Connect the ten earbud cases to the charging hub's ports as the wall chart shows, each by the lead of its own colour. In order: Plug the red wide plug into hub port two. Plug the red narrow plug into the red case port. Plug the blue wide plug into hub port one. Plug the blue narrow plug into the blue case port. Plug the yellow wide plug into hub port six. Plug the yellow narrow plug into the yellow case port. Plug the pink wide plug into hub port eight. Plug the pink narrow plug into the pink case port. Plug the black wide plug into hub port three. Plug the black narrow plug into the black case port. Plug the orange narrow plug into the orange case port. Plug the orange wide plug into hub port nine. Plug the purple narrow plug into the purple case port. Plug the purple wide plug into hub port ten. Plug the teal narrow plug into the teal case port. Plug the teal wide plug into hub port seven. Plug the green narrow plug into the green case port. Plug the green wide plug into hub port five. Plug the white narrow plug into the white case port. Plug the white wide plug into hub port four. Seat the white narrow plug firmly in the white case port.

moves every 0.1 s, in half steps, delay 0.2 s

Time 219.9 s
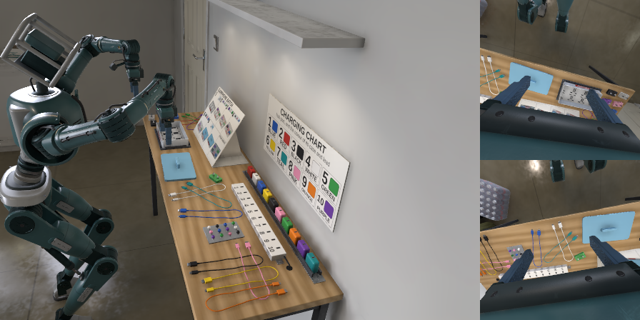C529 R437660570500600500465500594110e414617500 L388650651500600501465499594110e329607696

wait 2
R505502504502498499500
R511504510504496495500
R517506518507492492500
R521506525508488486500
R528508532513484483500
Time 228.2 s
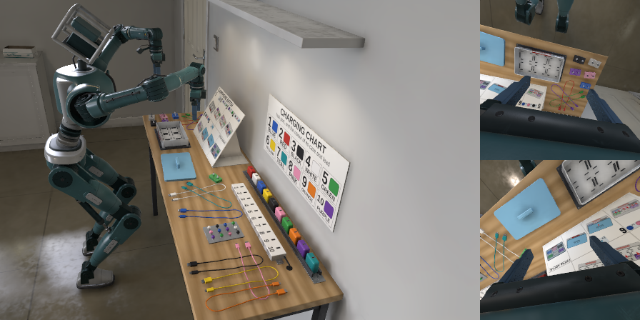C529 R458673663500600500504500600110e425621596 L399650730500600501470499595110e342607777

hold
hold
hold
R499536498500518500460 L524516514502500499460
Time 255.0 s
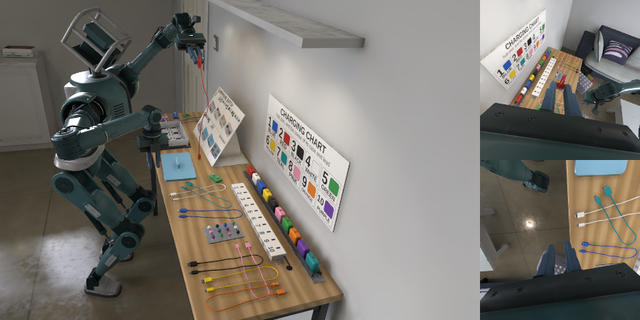C529 R427687558500600500590500543019e374639505 L464596605539557428412500453016e415594707

L498504429
L498504429
L496502430
L496502430
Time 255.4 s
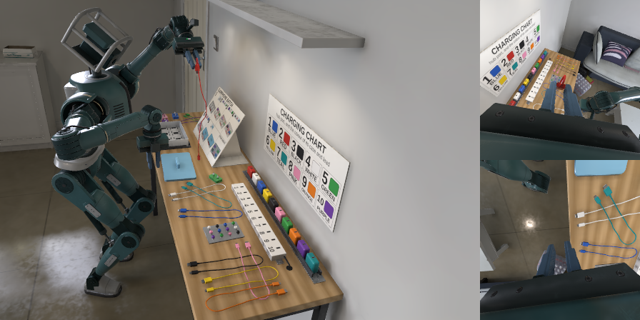C529 R427687558500600500590500543019e374639505 L464597590539558428412500453016e416594694

L496502430
L497512435500502500500
L498556464506504503500
L501606497513508506500e523520512
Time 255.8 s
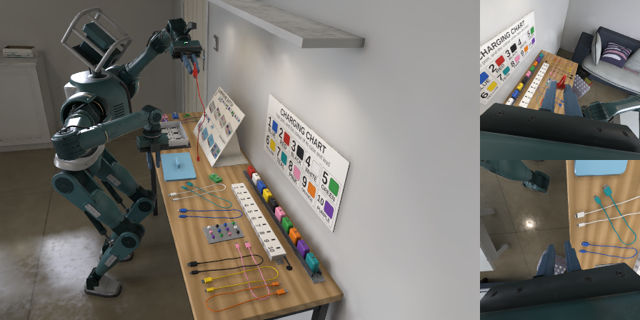C529 R427687558500600500590500543019e374639505 L463598575538558428412500453016e415595679

L506630526519512509500
R500500500 L506632543528518512500
L507626563537520516500
L510616580541524515500
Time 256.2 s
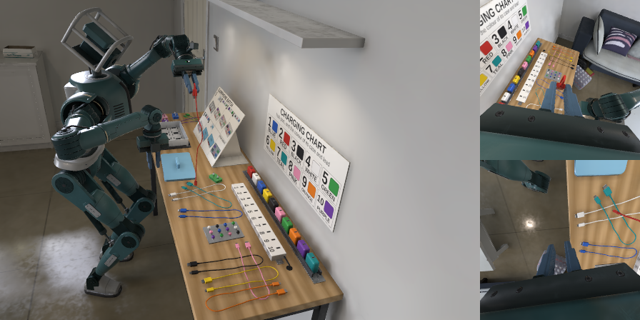C529 R427687558500600500590500543019e374639505 L464622579529569434408500461016e421601683

L512596600543524514500
L514584615545526513500
L514576619545524510500
L517578620544524509500e509514527
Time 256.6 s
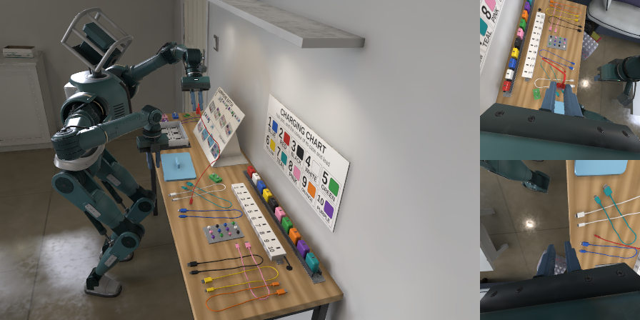C529 R427687558500600500590500543019e374639505 L466644598511588454403500478016e427608690

L515584614542522505500
L513590606539520503500
L514596599533516501500
L513602594529514502500
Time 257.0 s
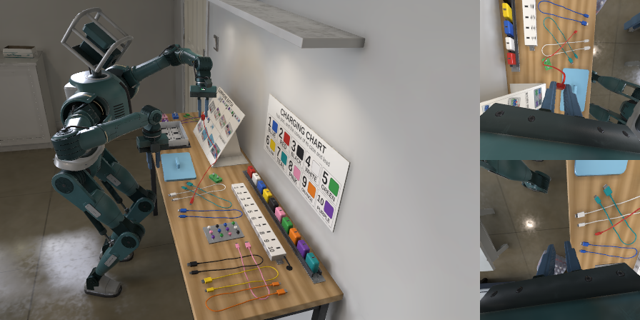C529 R427687558500600500590500543019e374639505 L469661622501598481400500494016e430612697

L512604588523512500500
L511608582518510499500
L509608576
L507606572504502500500e505538548
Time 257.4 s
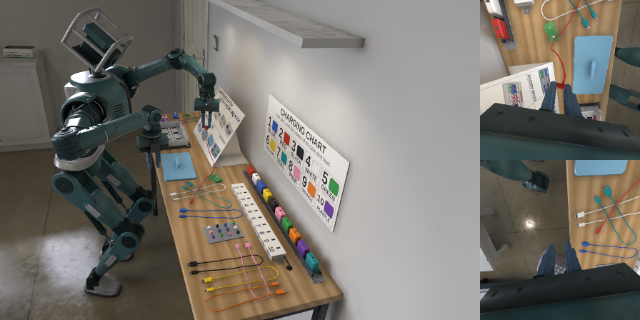C529 R427687558500600500590500543019e374639505 L472683641500600498400500503016e432619705

L506584554e502530536
L504556535
L502526515
hold
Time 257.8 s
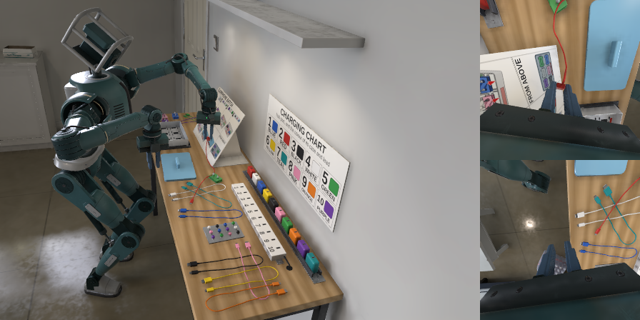C529 R427687558500600500590500543019e374639505 L473701652500600500400500504016e433626713

L500500500
hold
hold
hold
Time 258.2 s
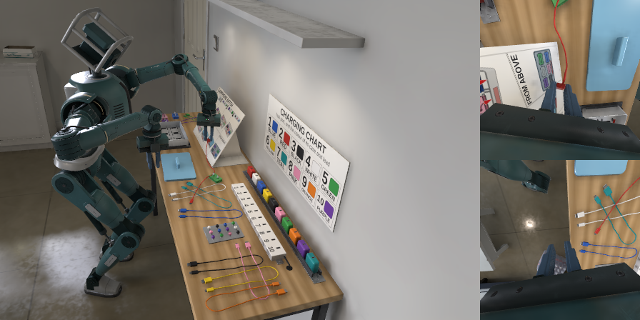C529 R427687558500600500590500543019e374639505 L473702653500600500400500504016e433627714

R529510502495504499500e526484508
R559522505490512494500e553472520
R586536508479522492500e586464536
R597548508471532489500e606466551
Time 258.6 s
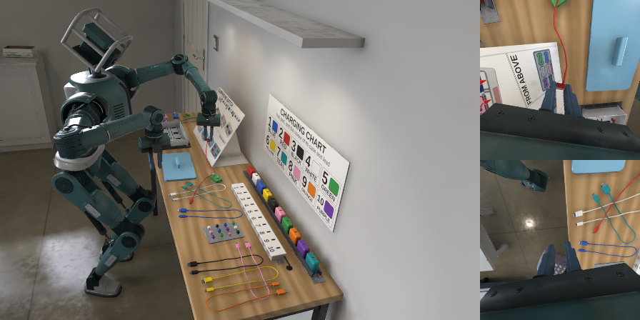C529 R433689558501600497592500539019e379636507 L473702653500600500400500504016e433627714

R599556507461540488500
R590562508457542490500
R578570507457544493500
R567578507458542495500
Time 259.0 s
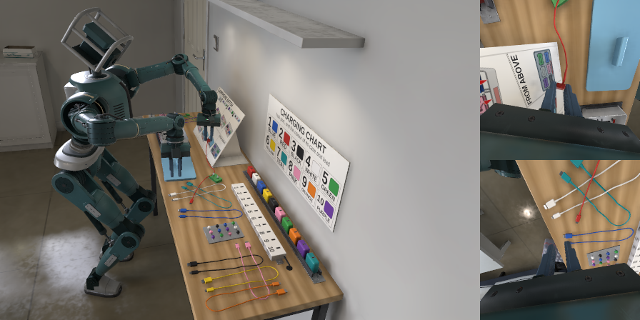C529 R452700559503596471599501514019e403630520 L473702653500600500400500504016e433627713

R545578506468532498500
R525570504480518498500
R510546501490508499500
R503520501
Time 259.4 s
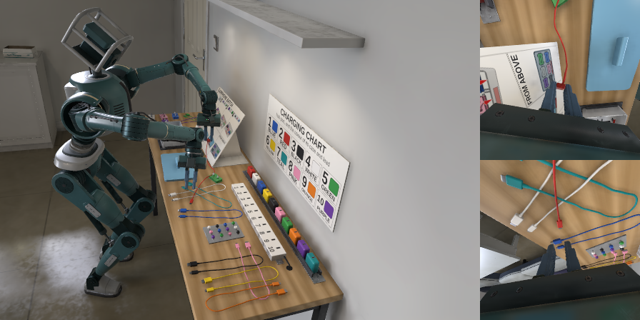C529 R463715561495586449600500491019e420637537 L473702653500600500400500504016e433627714

R502504499
hold
hold
hold
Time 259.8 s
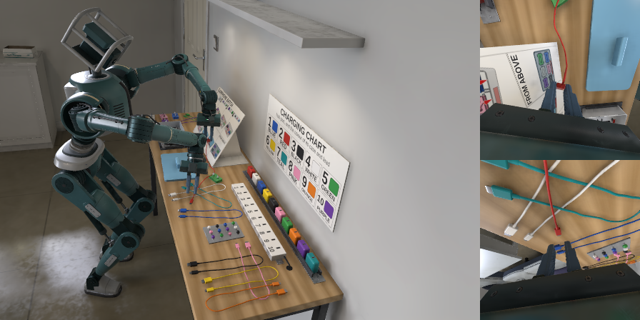C529 R463718561495585448599500490019e421638538 L473702653500600500400500504016e433627714

R500512500485504502500
R499524498468508505500
R500532500464508505500
R502528499471506503500
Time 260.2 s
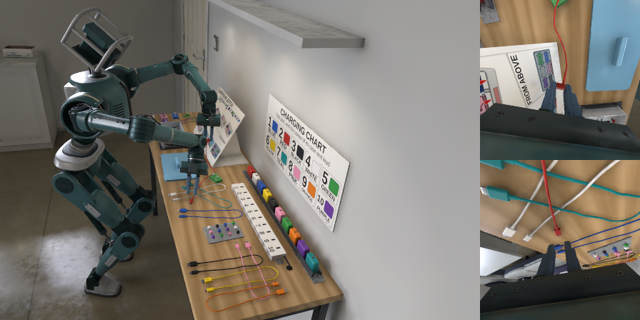C529 R463720560492579440599500487019e425640544 L473702653500600500400500504016e433627714

R500524500483502503500
R499518498
R500510500498500501500
hold
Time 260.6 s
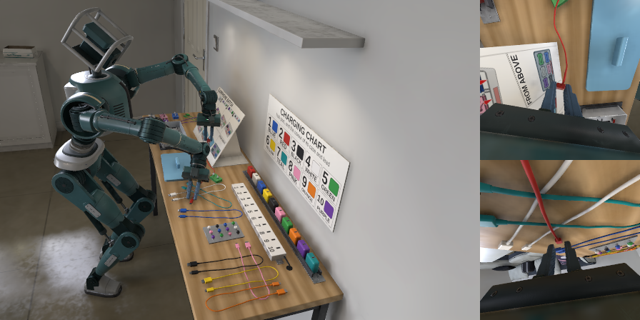C529 R463726560488570429599501484019e429646551 L473702653500600500400500504016e433627714

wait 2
R500502500
R500506500
R500510500
R500510500
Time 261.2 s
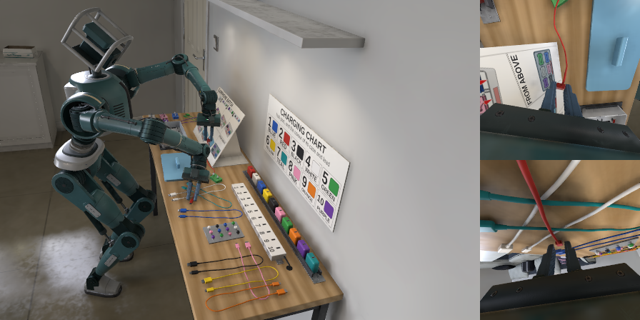C529 R463726560488570429599500484019e429646552 L473702653500600500400500504016e433627714

R500510500e502498508
R500500500e499498498
hold
hold
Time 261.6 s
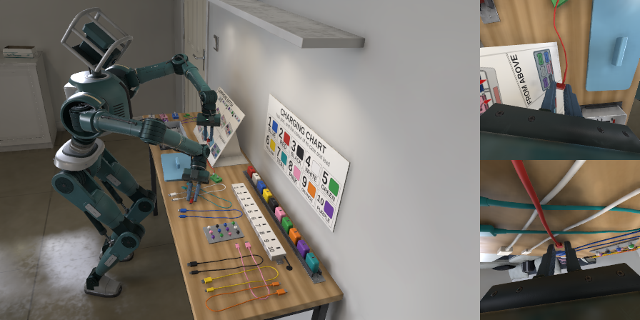C529 R463727560489569429599500484019e429646552 L473702653500600500400500504016e433627714

hold
hold
hold
R499500503
